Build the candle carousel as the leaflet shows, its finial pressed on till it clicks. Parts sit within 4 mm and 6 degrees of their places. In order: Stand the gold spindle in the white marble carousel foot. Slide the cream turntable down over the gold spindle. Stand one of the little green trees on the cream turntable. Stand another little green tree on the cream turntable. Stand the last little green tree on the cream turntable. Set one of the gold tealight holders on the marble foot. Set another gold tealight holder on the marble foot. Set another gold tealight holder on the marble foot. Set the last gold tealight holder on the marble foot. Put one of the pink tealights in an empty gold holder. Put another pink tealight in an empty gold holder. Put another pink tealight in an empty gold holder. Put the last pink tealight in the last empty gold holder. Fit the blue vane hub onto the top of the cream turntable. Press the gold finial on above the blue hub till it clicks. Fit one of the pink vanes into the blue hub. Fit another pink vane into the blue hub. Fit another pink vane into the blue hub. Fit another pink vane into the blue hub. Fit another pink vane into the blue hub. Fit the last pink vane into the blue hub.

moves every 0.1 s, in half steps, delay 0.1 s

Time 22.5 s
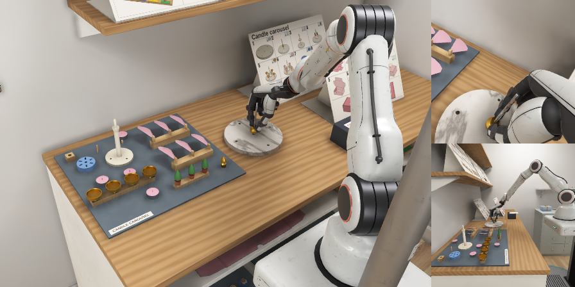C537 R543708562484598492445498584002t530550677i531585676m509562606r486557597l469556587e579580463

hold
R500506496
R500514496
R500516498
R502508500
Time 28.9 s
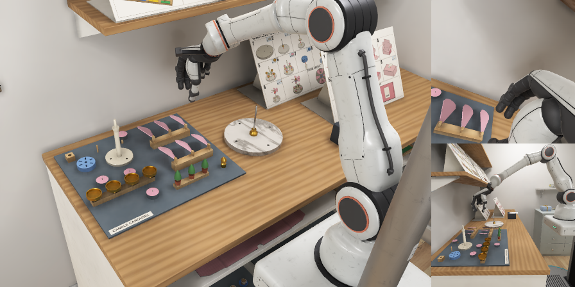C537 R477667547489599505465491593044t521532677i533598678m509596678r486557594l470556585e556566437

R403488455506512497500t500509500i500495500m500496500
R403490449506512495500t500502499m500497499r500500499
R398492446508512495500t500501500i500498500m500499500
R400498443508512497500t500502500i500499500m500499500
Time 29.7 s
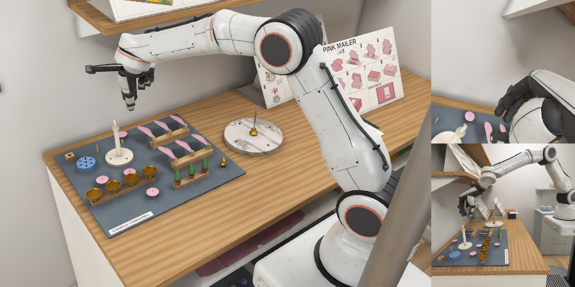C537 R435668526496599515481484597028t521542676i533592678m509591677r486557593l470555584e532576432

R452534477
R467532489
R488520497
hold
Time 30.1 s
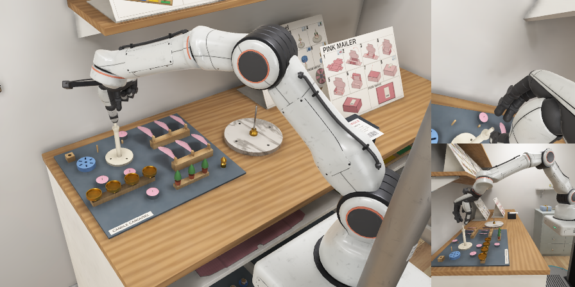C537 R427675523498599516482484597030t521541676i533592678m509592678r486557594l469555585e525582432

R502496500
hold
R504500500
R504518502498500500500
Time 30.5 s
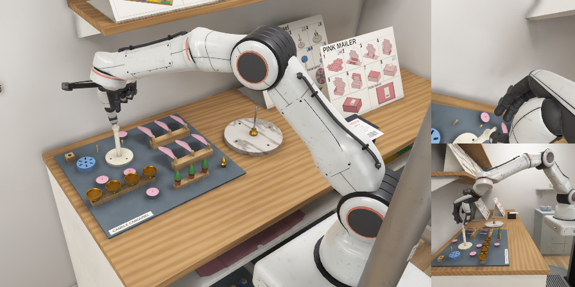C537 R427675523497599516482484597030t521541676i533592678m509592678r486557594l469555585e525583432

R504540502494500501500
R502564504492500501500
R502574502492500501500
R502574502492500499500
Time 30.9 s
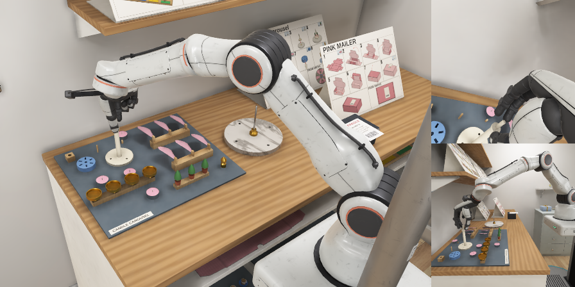C537 R427686523497599512482488598030t521541676i533592678m509592678r486557594l469555585e523586434

R502566502492500499500
R504550502494500499500
R504532500496500500500
R502514500
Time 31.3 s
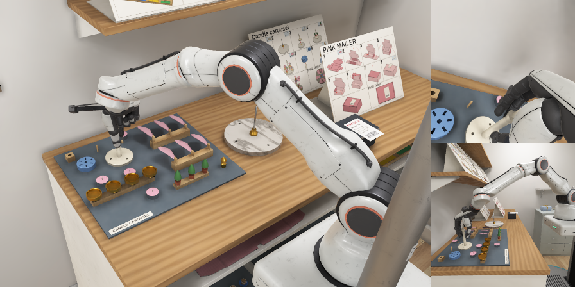C537 R427699523499600506482493598030t521541676i533592678m509592678r486557594l469555585e519593438

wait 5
R504498500
hold
hold
hold
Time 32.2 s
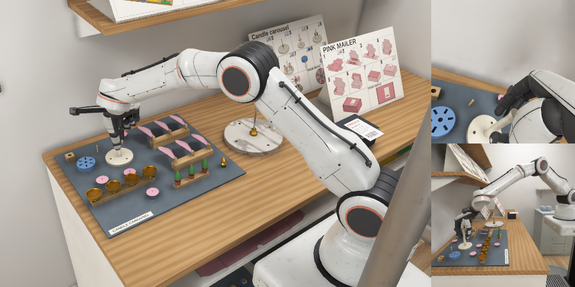C537 R427701523498600506482494598030t521541676i533592678m509592678r486557594l469555585e519594438

R504496500t500505500i500495500m500496500
hold
Ri500494500m500495500
R502498500t500504500i500494500m500495500
Ri500494500m500495500
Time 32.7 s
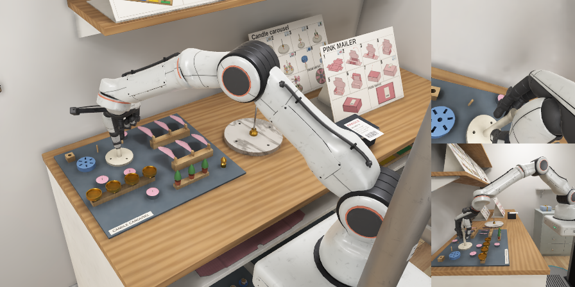C537 R427700523498600506482494598020t522546676i534586678m509587678r486557594l469555585e519593438

Rt500504500i500494500m500495500
Rt500504500i500494500m500495500
Rt500504500i500494500m500495500
Rt500499500i500498499m500495500
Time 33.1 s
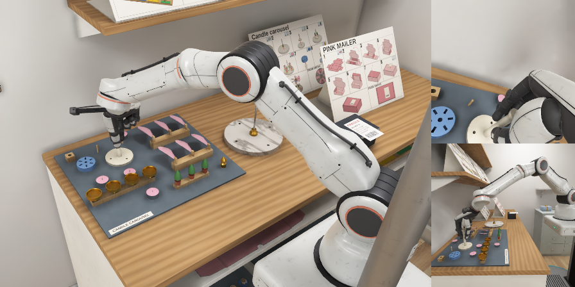C537 R427700523498600506482494598008t522550677i534579679m509580678r486557594l469555585e519593438

Rm500499500
Rt500507498i499496499m500499499r500500499l501500499
Rt501513497i499494499m500498498r500500496l501501496
R504490500t501513497m500496498
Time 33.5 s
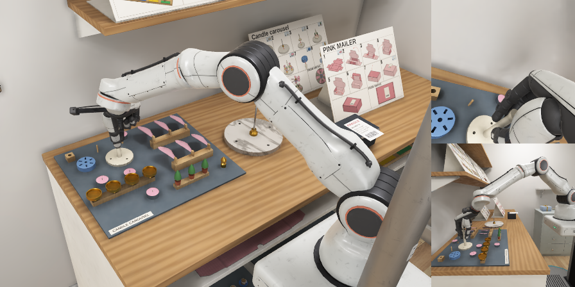C537 R427700523498600506482494598006t521551676i534577679m509579678r486557592l470556583e519593438

R506474501i499494498m500495498r500500496l501501496
R517456504500498500500r500500496l501501497
R539448510500494500500r500500496l501501497
R562444518500490500500r500501496l500501497
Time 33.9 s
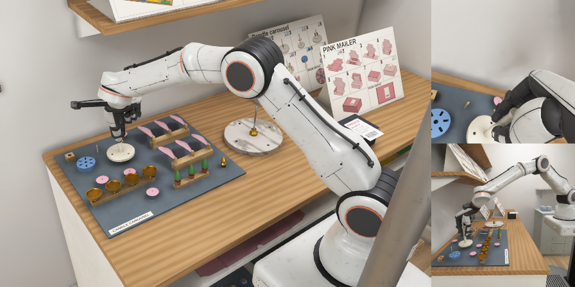C537 R429694524498600506481493598005t521552676i534577679m509579678r486557588l470557579e521591438

R585442524500482500500i498493498r499501496l500500497
R597444527498474500500t502512496i498493497m499493497r499501496l500501497
R607448530498470500500t502513496i498492497r499501496l500501497
R603454530498472500500t502514495l500501497
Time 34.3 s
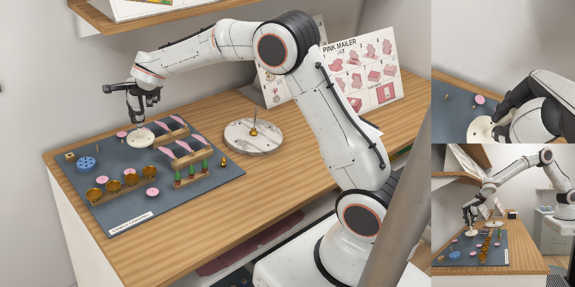C537 R447683529497600506466493594004t521552676i534576678m509579678r486558583l470558575e535577436

R589464526498476500500r500502498l500501498
R577470523500478500500m500493497
R573474523500480498500
R568476521498480498500r499502499
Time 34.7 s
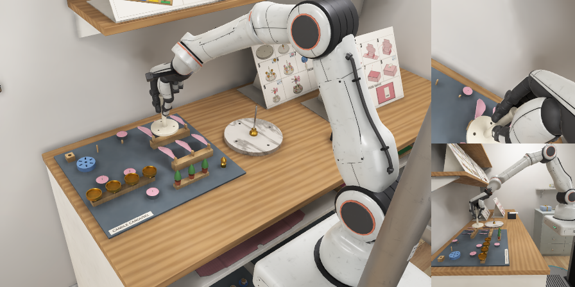C537 R468675535496600506447493585003t521553676i534576678m509579678r486560580l469560573e552567435

R564480518498482500500
R564480518498482500500
R564480520498482500500
R566480522500480500500
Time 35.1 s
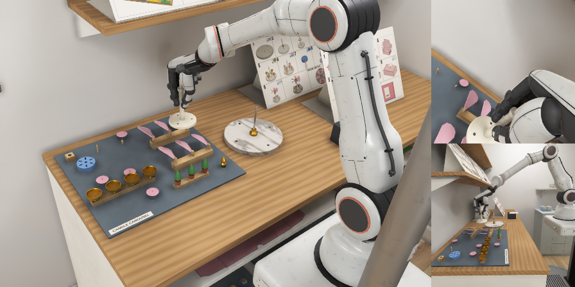C537 R480671539496600505437493578003t521553676i534576678m509579678r485561580l469560572e558564435

R566482520500480500500
R570480521498478500500
R585480526498474500500
R598480533498470500500
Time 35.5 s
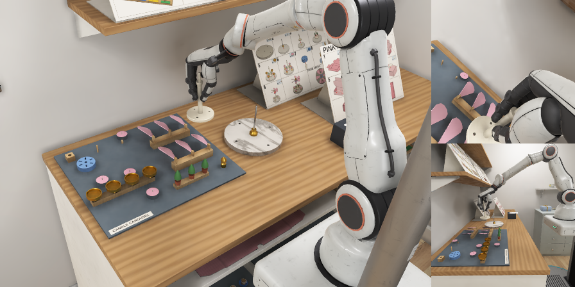C537 R495667543495600505426493567003t521553676i534576678m509579678r485561580l469560572e564563436

R606482536498466498500
R614484539498464498500
R615488541498464500500
R608494540498466500500
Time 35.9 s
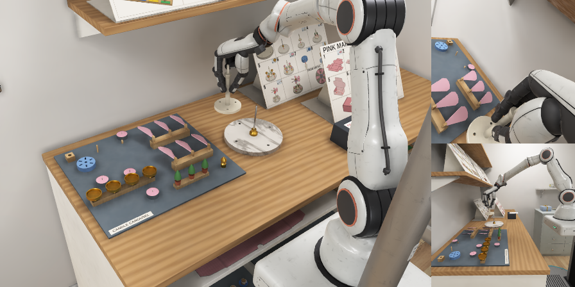C537 R520663552494600504410493543003t521553676i534576678m509579678r485561580l469560572e574566444

R598502537498474498500
R581508530498484498500
R561512524498492498500
R542514518498496498500
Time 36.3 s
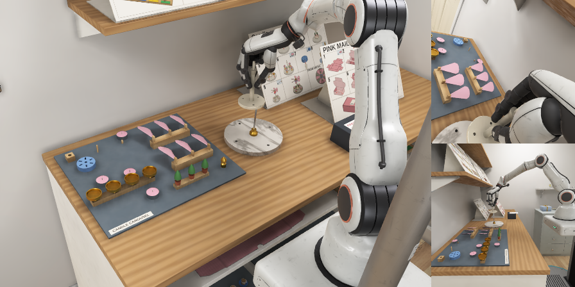C537 R537664559493600503405493530003t521553676i534576678m509579678r485561580l469560572e579571452

R521510508t502511497m500494497
Rt502509498i498494498m500495497
R502498498
hold
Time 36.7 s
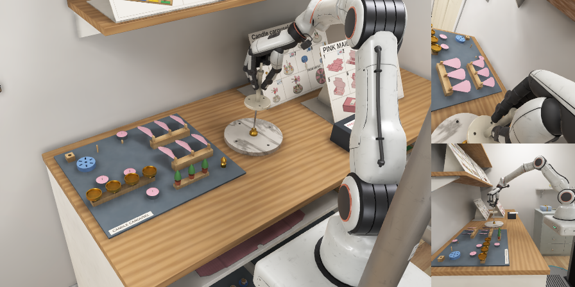C537 R541666561494600502405494529004t522552677i534576678m509578677r485561580l469560572e581574456

R500498498500500498500
hold
R500500496498502500500
R500502496496506500500
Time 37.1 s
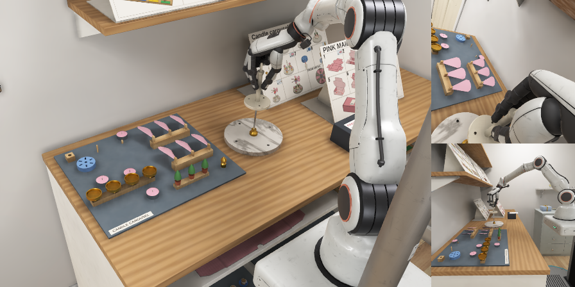C537 R541666561494600501405494530004t522552677i534576678m509578677r485561580l469560572e580574456

R500506496494508499500
R500506496
R500506498498502500500
R500506498
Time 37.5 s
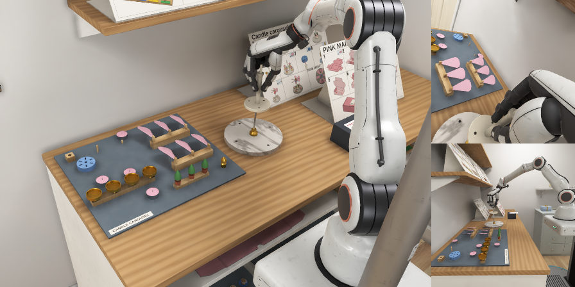C537 R541667560495600498406496533004t522552677i534576678m509578677r485561580l469560572e580574457

R500508498t502511497
Rt502510497m499496498
hold
hold
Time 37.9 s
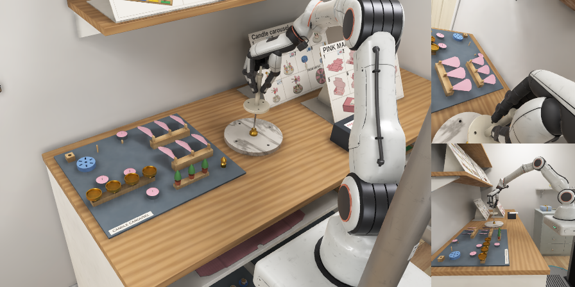C537 R541669560495600498406496533004t522552677i534576678m509578677r485561580l469560572e580575457

hold
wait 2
R500498496
R499498494t502511496m500495498
hold
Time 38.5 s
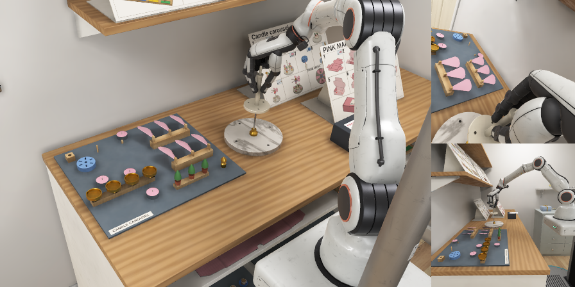C537 R541669560495600498406496534004t522552676i534576678m508578677r485561580l469560572e580574457

Rt502512496i498493497
hold
hold
R500510498m500494498
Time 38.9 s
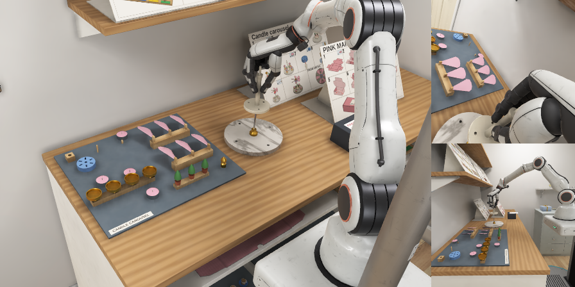C537 R541669560495600498406496533004t522552676i534576678m508578677r485561580l469560572e580574457

R500526498t502513496i498492497
R500544498
R500552498m500494497
R502560498
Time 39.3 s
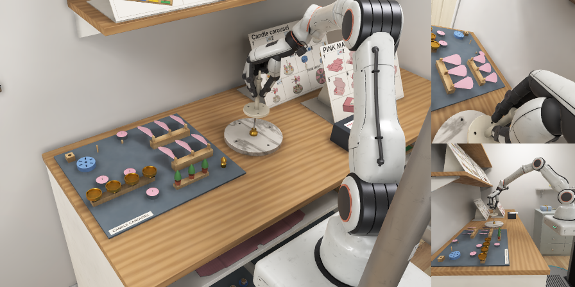C537 R541676560495600498406496534003t522552676i534576678m509578678r485561580l469560572e580577459

R502560496
R502556496
R500542498
R500530498
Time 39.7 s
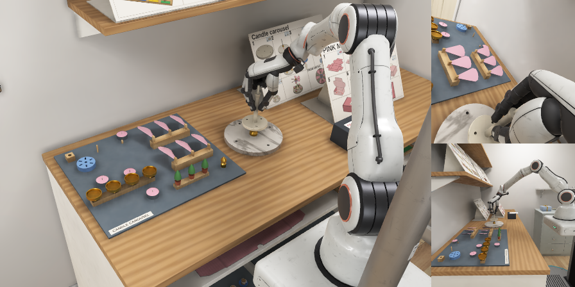C537 R541689560495600498406496533003t522552676i534576678m509578677r485561580l469560572e580580463

R500518498
Rt502512497i498493498m500495498
Rt502510497i498494498m500496498
Rt502512497i498493498m500495498
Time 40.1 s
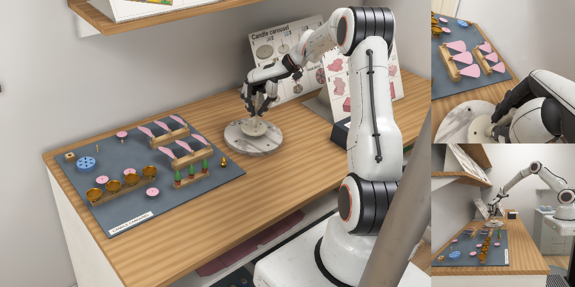C537 R541692560495600498406496534004t522552676i534576678m509578677r485561580l469560572e580581464

Rt502514496i497492497
Rt501512497i498494498
Rt501504499i499498499m500498499
Rt500499500i501500500m500501500
R502500496t500499500i500501500
R500498496t500498500i500502500m500502500
R500496498t500498500i500503500m500503500
R500492498t500495500i500506500m500506500r500499501l500499501
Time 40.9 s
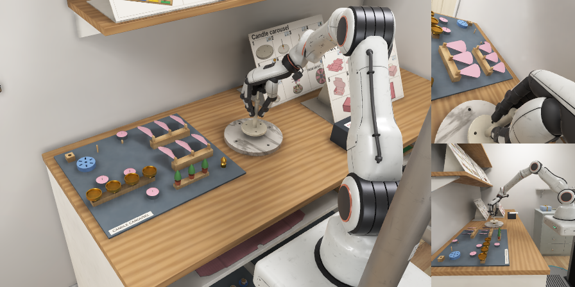C537 R541692560495600498406496534008t522550677i534578679m509580677r485561580l469560572e580581464

R502478496t500490499i500515499m500511500r501496504l501497504
R502464496t500492500i499513500r500497509l502496506
R500446498t500496500i499508500l501499506
R500432500r500500505l500499504
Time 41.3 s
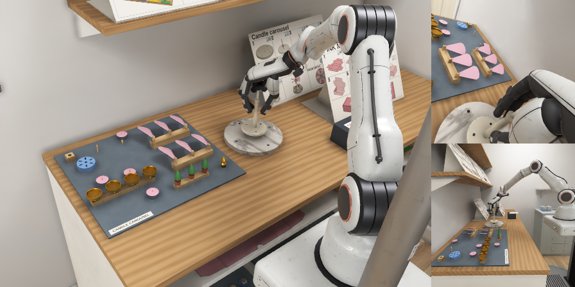C537 R541688560495600498406496534028t522541676i534591678m509590677r486557584l469556576e580579462

R500424498r500500503l500500502
R500424498r500500503l500500502
R495438492r500500503l501500502
R490458483r500500503l501500502
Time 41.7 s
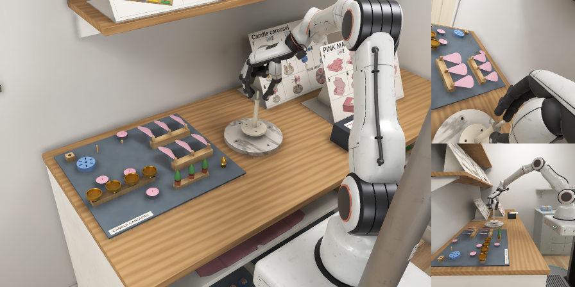C537 R541671560495600499406495534030t522541677i533592678m509592677r486557591l469556581e580574456

R477482466l501500502
R465502451l500500502
R453518434r500500501
R446530421502500500500
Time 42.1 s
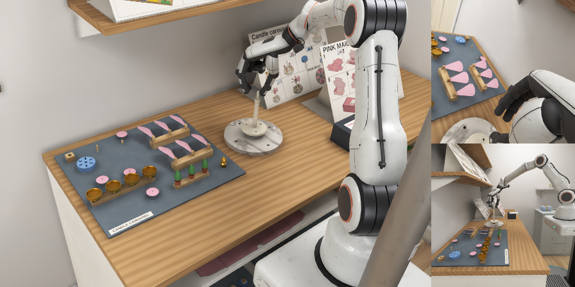C537 R536668554495600498406496534030t522541677i533592678m509592677r486557593l470556583e579571452

R439540413
R435544412502500500500
R433548410502500500500
R435550410
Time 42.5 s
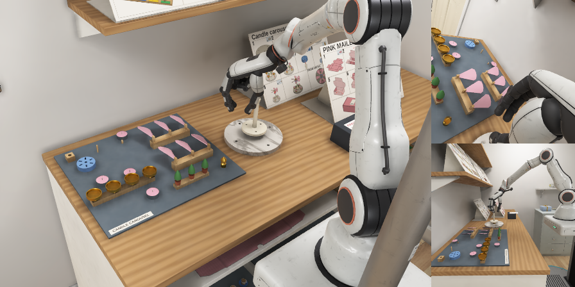C537 R523677537495600499406496534030t522541677i533592678m509592677r486557594l469556584e575564441

R437550412502500500500
R438550416
R442546423502498500500
R452540436502498502500
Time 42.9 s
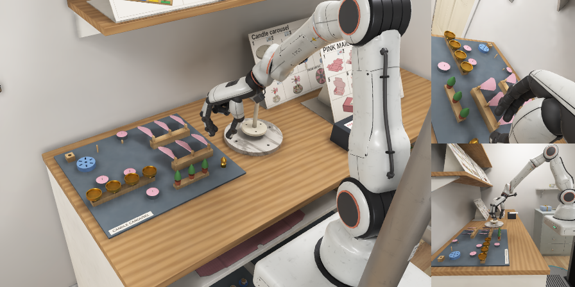C537 R508688518496600501406496534030t522541677i533592678m509592677r486557594l469556584e570562434

R461532450
R470526461500500502500
R484514479
hold
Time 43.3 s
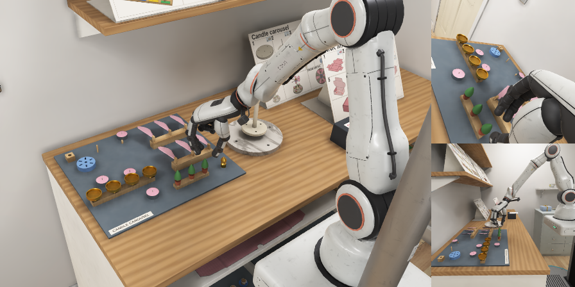C537 R498697506496600502406496534030t522541677i533592678m509592677r486557594l469556584e566562433

hold
hold
hold
hold
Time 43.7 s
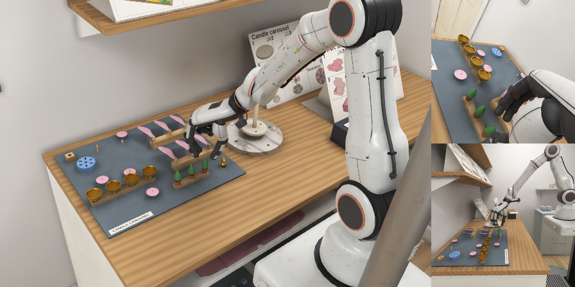C537 R498697506496600502406495533030t522541677i533592678m509592677r486557594l469556584e566562433

hold
R500498500
hold
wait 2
R504516498
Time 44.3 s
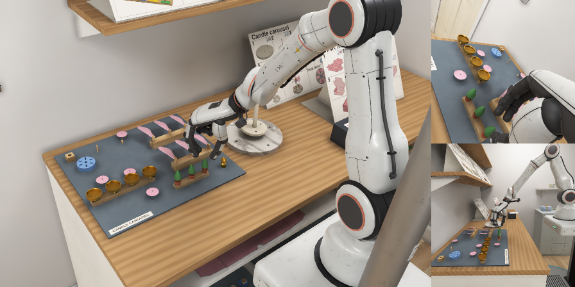C537 R498697506496600502406495533030t522541677i533592678m509592677r486557594l469556584e566562433

R504532498
R502542498
R502540498
R502532498
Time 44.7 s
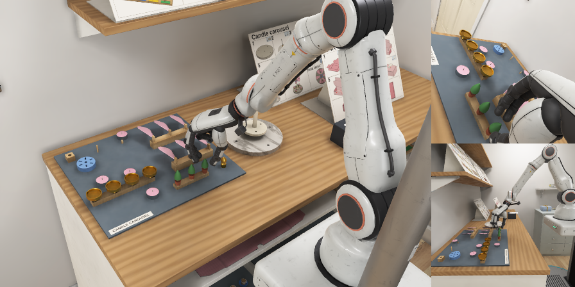C537 R498705506496600501406496533030t522541677i533592678m509592677r486557594l469556584e563564438

R502520500
R502508500
hold
hold
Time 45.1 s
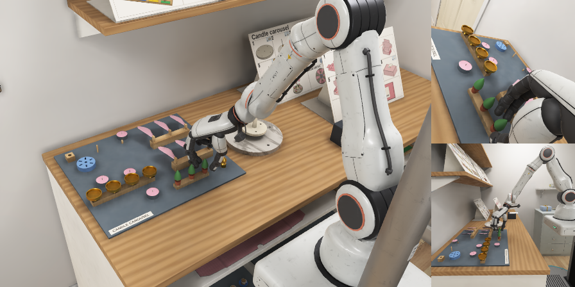C537 R498708506496600502406495533030t522541677i533592678m509592677r486557594l469556584e562566440

hold
Rt500505500i500494500m500496501
hold
Rt500505500i500494500m500495500
Rt500504500i500494500m500494500
